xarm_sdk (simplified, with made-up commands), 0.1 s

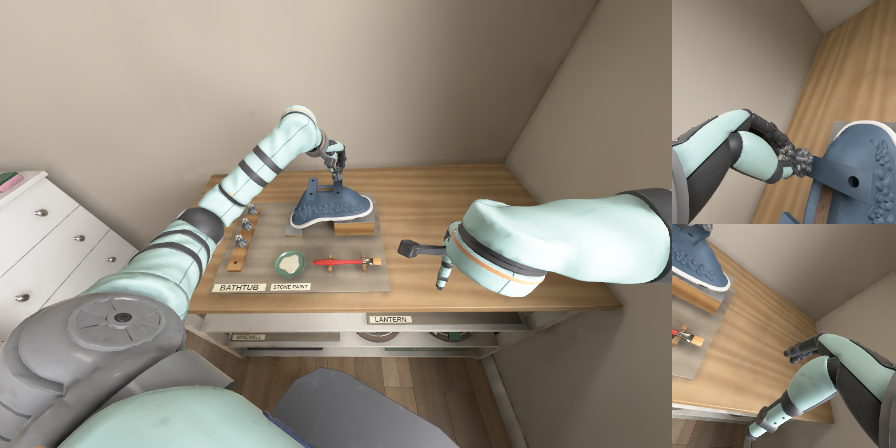R 404 -20 229, 0 0 -100, 100 0 0, 81, tips 13 -10 103, 18 89 104, 3 90 105. L 608 302 198, 9 2 -100, -98 16 -9, 10, tips 13 -29 104, 17 -52 105, 3 -52 105. Base. Head 27 42. Camera 136 39 581, 57 34 -75, 45 -89 -6
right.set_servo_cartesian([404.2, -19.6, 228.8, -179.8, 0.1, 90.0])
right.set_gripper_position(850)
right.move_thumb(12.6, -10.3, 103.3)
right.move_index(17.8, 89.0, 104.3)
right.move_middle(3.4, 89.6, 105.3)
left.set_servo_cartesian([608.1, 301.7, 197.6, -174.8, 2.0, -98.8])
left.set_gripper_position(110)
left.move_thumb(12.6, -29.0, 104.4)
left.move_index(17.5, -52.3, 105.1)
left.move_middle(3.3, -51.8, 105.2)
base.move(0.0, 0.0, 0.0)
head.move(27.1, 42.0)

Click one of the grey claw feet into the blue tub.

right.set_servo_cartesian([404.1, -19.8, 228.9, -179.9, 0.1, 90.0])
left.set_servo_cartesian([608.0, 300.9, 193.6, -174.8, 2.0, -98.8])
left.set_gripper_position(0)
left.move_thumb(13.6, -43.0, 99.4)
left.move_index(17.5, -42.3, 101.1)
left.move_middle(4.3, -45.7, 102.2)
base.move(0.1, -0.1, 0.0)
head.move(26.9, 42.1)
